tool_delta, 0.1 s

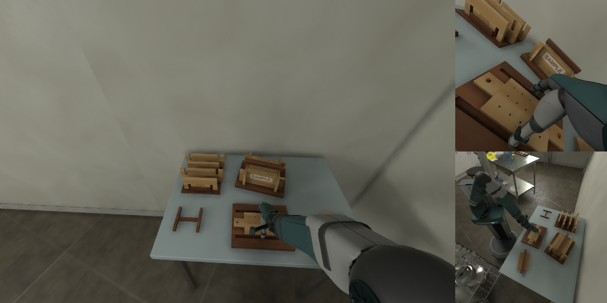R 144 706 354, -7 100 1, 5 -1 100, 96, tips 15 -12 123, 21 105 124, 4 106 125. Base. Head 65 41. Camera 1609, 0 66 75, 100 0 0

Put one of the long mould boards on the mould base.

R502500474500500500500t500500500i500500500m500500500 B500500500
